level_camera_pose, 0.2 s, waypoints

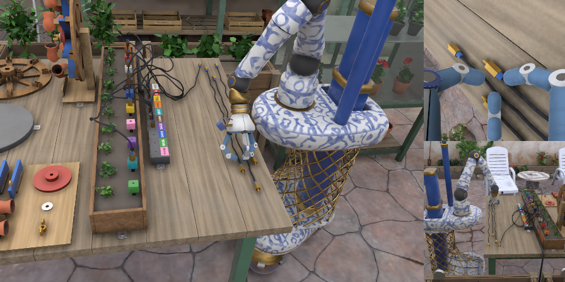R 167 777 870, 12 80 -59, -16 60 79, 27, tips 0 -21 133, 19 10 133, -19 11 133. Base. Camera 805, 6 63 77, 100 -9 0
R542694468512580441484560579027t500500500i500500500m500500500 B500500500

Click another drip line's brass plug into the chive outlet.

R542695465510586450484551584027t500500499m499501500
